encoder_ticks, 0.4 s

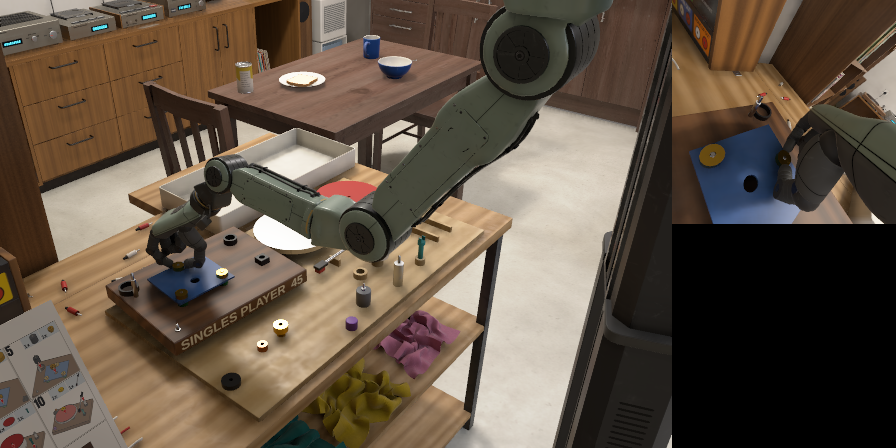R joints 17 28 68 14 -62 -24, 745 -132 76, 0 0 -100, 100 8 0, 11, tips 17 35 128, 23 76 131, 8 54 76, -14 51 68. Torso joints 734. Base. Camera 56 831 869, 28 -81 -52, -94 -33 0
2237,2367,2821,2213,1347,1773,11,17,35,128,23,76,131,8,54,76,-14,51,68,734,0,0,2048

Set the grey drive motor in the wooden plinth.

2237,2367,2821,2213,1348,1774,16,21,32,129,22,82,130,8,53,86,-14,49,76,734,0,0,2048
